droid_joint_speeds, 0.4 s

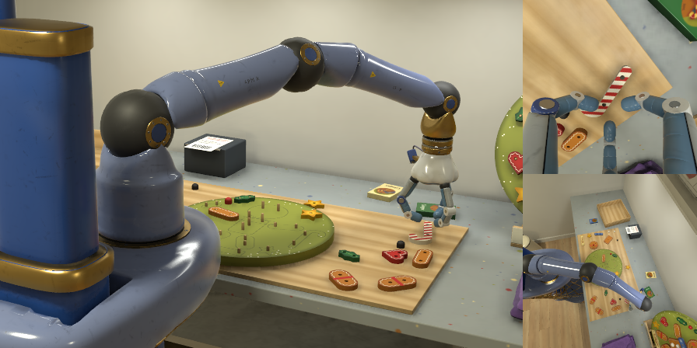R joints 20 75 -34 43 35 69 31, 605 -334 40, -1 0 -100, 27 -96 0, 35, tips 0 -26 132, 22 13 132, -22 13 132. Torso joints 540. Base. Camera -1008 -715 650, 86 41 -30, 43 -90 2

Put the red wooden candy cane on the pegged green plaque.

[0.02, 0.05, 0.01, -0.05, 0.01, -0.01, 0.01, 0.75, 0.000, 0.000, 0.000, 0.000, 0.000, 0.000, 0.000, 0.000, 0.000, 0.000, 0.000, 0.000, 0.000]
